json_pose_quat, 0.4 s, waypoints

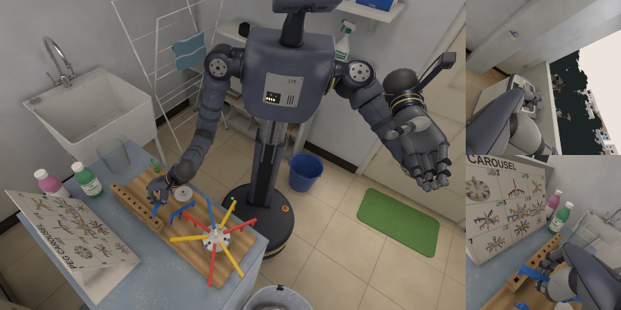R 461 -376 165, 21 -5 -98, -15 -99 1, 6, tips 15 37 124, 24 58 125, 5 59 125, -9 41 57, -21 40 52. L 516 247 656, 85 -52 4, -50 -80 34, 96, tips 15 12 123, 21 -106 124, 4 -106 125, -13 -107 122, -28 -104 102. Base. Camera 877 -25 1003, -64 -12 -76, -21 98 2
{"right": {"position": [0.461, -0.376, 0.165], "rotation": [0.015, 0.991, -0.072, 0.108], "gripper": 0.006, "thumb": [0.015, 0.037, 0.124], "index": [0.024, 0.058, 0.125], "middle": [0.005, 0.059, 0.125], "ring": [-0.009, 0.041, 0.057], "little": [-0.021, 0.040, 0.052]}, "left": {"position": [0.516, 0.247, 0.656], "rotation": [0.309, 0.691, -0.071, 0.650], "gripper": 0.096, "thumb": [0.015, 0.012, 0.123], "index": [0.021, -0.106, 0.124], "middle": [0.004, -0.106, 0.125], "ring": [-0.013, -0.107, 0.122], "little": [-0.028, -0.104, 0.102]}, "base": [0.000, 0.000, 0.000]}

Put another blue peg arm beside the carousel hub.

{"right": {"position": [0.473, -0.354, 0.173], "rotation": [0.030, 0.988, 0.081, 0.127], "gripper": 0.000, "thumb": [0.017, 0.059, 0.115], "index": [0.022, 0.047, 0.121], "middle": [0.005, 0.048, 0.120], "ring": [-0.010, 0.042, 0.056]}, "left": {"position": [0.515, 0.247, 0.656]}}
